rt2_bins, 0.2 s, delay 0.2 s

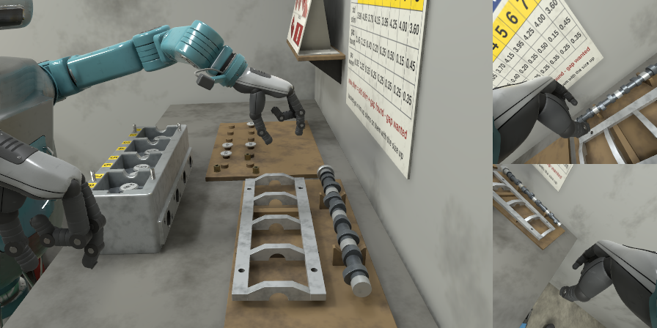R 505 -420 196, 2 0 -100, 99 12 2, 28, tips 15 17 124, 15 76 125, 6 44 74. L 700 29 177, 23 2 -97, -96 -16 -23, 28, tips 16 -17 124, 15 -76 125, 7 -44 74. Base. Camera 744 -743 430, -14 92 -38, 99 13 -4

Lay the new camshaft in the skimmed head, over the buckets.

0 155 148 119 129 118 126 180 128 128 128 128 128 128 128 128 128 133 132 122 129 123 126 182 128 128 128 128 128 128 128 128 128 128 128 128
